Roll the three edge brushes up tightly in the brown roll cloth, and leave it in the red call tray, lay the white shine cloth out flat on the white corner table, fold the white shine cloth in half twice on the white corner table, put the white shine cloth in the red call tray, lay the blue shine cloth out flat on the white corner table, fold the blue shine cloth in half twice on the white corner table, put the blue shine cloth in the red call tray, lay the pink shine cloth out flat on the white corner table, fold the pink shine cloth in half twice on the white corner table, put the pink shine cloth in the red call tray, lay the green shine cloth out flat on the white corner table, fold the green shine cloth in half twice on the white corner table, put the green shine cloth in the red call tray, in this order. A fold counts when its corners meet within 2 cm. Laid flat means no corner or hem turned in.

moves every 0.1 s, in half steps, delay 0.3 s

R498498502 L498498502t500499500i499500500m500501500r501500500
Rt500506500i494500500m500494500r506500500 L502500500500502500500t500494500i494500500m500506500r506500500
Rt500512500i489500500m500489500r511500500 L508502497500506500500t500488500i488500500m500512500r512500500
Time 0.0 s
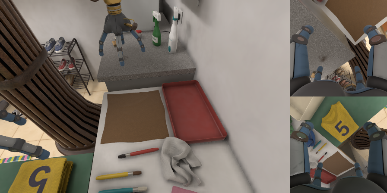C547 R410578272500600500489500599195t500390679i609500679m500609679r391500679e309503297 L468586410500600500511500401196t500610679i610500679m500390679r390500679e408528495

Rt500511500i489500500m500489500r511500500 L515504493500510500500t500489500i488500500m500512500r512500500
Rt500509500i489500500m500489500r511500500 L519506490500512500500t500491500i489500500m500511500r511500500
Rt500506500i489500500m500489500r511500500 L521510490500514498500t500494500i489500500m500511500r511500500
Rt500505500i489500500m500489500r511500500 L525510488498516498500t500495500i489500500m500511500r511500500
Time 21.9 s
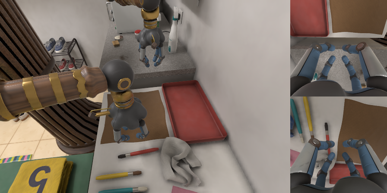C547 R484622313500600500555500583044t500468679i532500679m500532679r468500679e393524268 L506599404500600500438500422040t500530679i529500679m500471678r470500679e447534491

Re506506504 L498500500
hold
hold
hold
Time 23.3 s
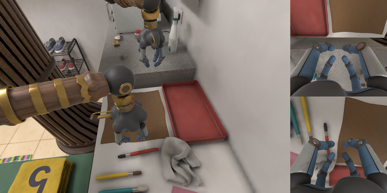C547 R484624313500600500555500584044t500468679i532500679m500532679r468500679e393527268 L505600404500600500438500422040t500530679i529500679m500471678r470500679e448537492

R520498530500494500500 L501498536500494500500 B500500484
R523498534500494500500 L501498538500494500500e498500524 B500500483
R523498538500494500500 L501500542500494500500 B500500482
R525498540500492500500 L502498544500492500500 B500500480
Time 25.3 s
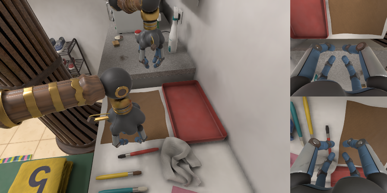C547 R482625311500600500556500583044t500468679i532500679m500532679r468500679e388530270 L505600402500600500437500422040t500530679i529500679m500471678r470500679e456547493

R522498530 L503500536502494500500 B500500484
R518498529500494500500 L501498532502494500500e497498516 B500500486
R516498525 L500498530e499498518 B500500487
R514496521498496498500 L502498526500496500500 B500500489
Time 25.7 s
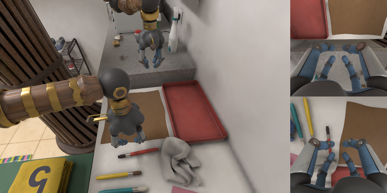C547 R482624310500600500557500582044t500468679i532500679m500532679r468500679e387531271 L505600401500600500436500423040t500530679i529500679m500471678r470500679e457549492

R512498519 L502498522 B500500490
R509498515500498500500 L499498518500498500500 B500500492
R507498511500498500500 L499500514500498500500 B500500494
R503498508 L499500510500498500500 B500500496
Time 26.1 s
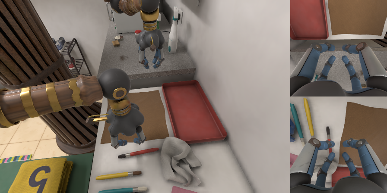C547 R481624310500600499557500582044t500468679i532500679m500532679r468500679e386531272 L505600401500600500436500423040t500530679i529500679m500471678r470500679e458550492

R500498506500498500500
Re508494501
hold
R498498500
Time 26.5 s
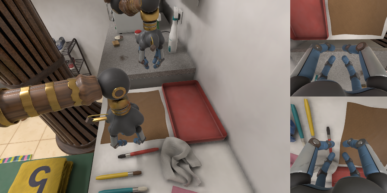C547 R481625310500600499557500582044t500468679i532500679m500532679r468500679e386531272 L505600401500600500436500423040t500530679i529500679m500471678r470500679e458551492

hold
hold
hold
L498498502
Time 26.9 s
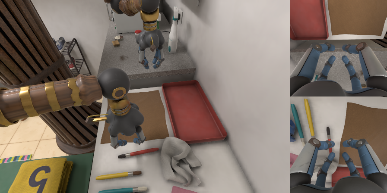C547 R481624310500600499557500582044t500468679i532500679m500532679r468500679e386530272 L505600401500600500436500423040t500530679i529500679m500471678r470500679e458551492

R498496502e506506500 Le508504495
Re506512498 L498496502e510512495
Re506516496 Le512516495
Re506518496 Le516516495
Re507520493 Le516520495
Re507520493 Le518522495
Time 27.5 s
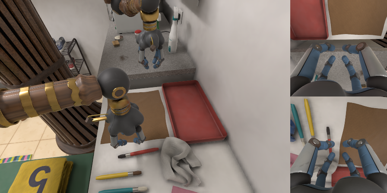C547 R481624310500600499557500582044t500468679i532500679m500532679r468500679e386532271 L505600401500600500436500423040t500530679i529500679m500471678r470500679e459553492

Re507522493 Le518524495
Re507524493 Le517524493
Re507524493 Le517524493
Re508522495 Le517522493
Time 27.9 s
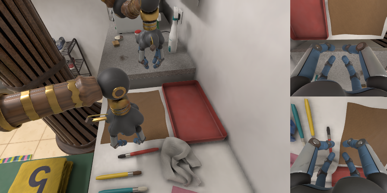C547 R481624310500600499557500582044t500468679i532500679m500532679r468500679e386537268 L505600401500600500436500423040t500530679i529500679m500471678r470500679e462559491

Re508522495 L498500500e515520493
Re508518497 Le513516493
R498500500e508514497 Le512514495
Re508512499 Le510510495
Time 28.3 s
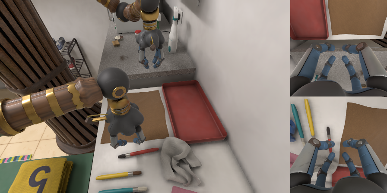C547 R481624310500600499557500582044t500468679i532500679m500532679r468500679e386542266 L505600401500600500436500423040t500530679i529500679m500471678r470500679e465564491

R498500502 L498502502
hold
L498500502
hold
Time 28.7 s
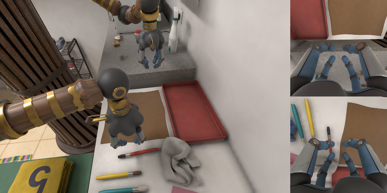C547 R481624310500600499557500582044t500468679i532500679m500532679r468500679e387544265 L505600401500600500436500423040t500530679i529500679m500471678r470500679e466567490

hold
R504504496
R509508489
R513512485
R517514483
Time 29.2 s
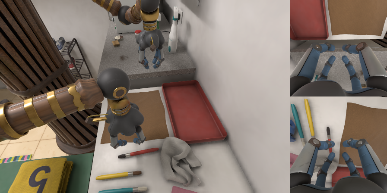C547 R481625310500600499557500582044t500468679i532500679m500532679r468500679e387544266 L505600401500600500436500423040t500530679i529500679m500471678r470500679e466567490

R520516478
R520518478
R518518478500500500500
R515518483
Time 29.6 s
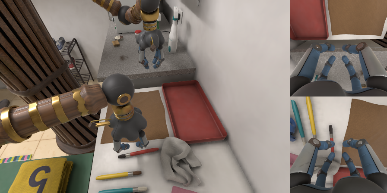C547 R485628306500600500557500582044t500468679i532500679m500532679r468500679e389545267 L505600401500600500436500423040t500530679i529500679m500471678r470500679e466567490

R511518487
R507516491
R502516496
R498516500
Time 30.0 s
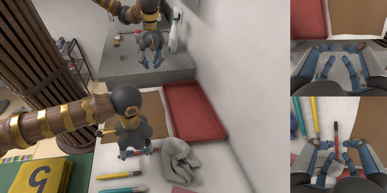C547 R489632301499600500557500582044t500468679i532500679m500532679r468500679e391546269 L505600401500600500436500423040t500530679i529500679m500471678r470500679e466567490

R498514502
R498514502
R498512502
R498508502
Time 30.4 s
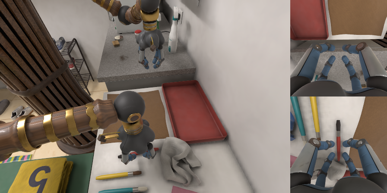C547 R490636300500600500557500582044t500468679i532500679m500532679r468500679e391547270 L505600401500600500436500423040t500530679i529500679m500471678r470500679e466567490

hold
hold
hold
hold
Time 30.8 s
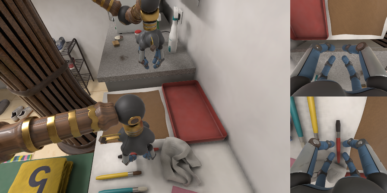C547 R490639300500600500557500582044t500468679i532500679m500532679r468500679e391549271 L505600401500600500436500423040t500530679i529500679m500471678r470500679e466567490

hold
R498498500
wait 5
R498502502
hold
R498502502
R500504500
